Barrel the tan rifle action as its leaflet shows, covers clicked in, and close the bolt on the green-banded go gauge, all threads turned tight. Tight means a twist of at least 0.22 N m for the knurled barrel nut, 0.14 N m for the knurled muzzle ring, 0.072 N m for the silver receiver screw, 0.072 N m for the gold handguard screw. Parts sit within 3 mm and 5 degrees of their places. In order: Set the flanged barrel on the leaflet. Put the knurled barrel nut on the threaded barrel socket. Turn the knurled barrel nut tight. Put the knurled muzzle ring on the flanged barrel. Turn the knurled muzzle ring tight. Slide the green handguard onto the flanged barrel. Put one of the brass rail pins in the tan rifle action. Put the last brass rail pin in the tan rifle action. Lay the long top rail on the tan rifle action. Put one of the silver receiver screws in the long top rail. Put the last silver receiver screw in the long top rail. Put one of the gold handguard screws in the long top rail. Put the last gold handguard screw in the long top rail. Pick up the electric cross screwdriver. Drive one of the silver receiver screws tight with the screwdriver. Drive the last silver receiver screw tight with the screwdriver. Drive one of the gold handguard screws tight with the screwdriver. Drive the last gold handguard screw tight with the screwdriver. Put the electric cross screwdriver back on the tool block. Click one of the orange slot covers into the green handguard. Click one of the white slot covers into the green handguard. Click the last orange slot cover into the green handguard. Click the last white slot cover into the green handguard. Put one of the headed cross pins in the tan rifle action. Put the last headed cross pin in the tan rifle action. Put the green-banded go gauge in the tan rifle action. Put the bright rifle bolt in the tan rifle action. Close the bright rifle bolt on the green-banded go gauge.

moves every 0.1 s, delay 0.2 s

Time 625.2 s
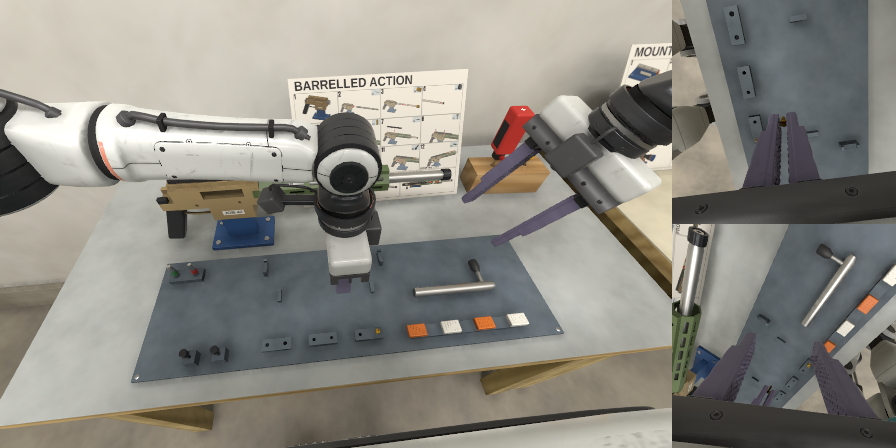C551 R556585319464592513541528413066e633532257 L499607309500600500490500600008e424533295 E494551

L471470543
L472471543
L472471543
L472473543
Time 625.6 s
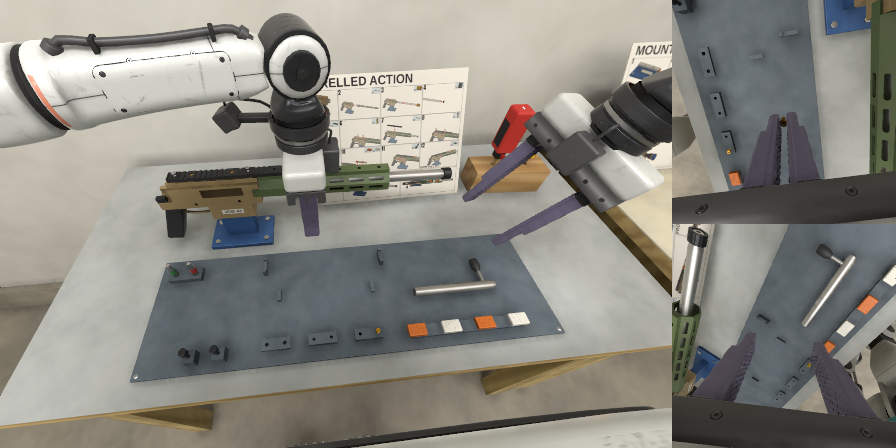C551 R556584319464592513541528413066e633531257 L488594326500600499490501600008e420527294 E494551

L475480540
L479488536e512493502
L484496529e512495502
L489503522
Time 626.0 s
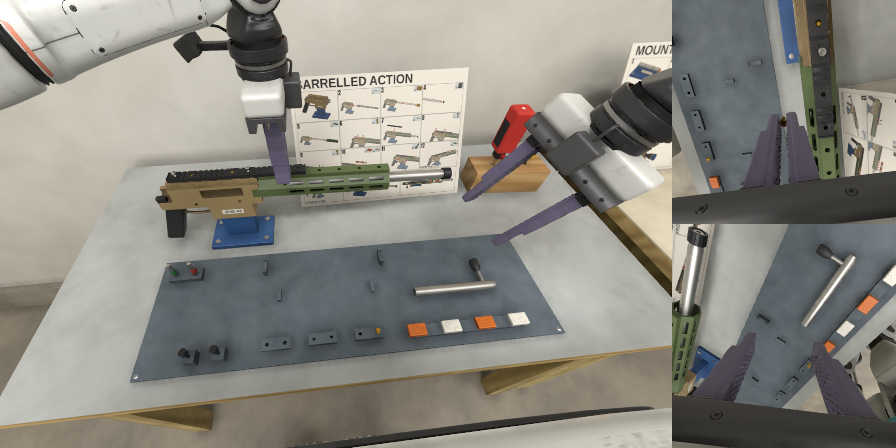C551 R556584319464593513541528413066e633531257 L475582346501600499490501600008e423523294 E494551

L494507514
L498507507
L500504503
hold
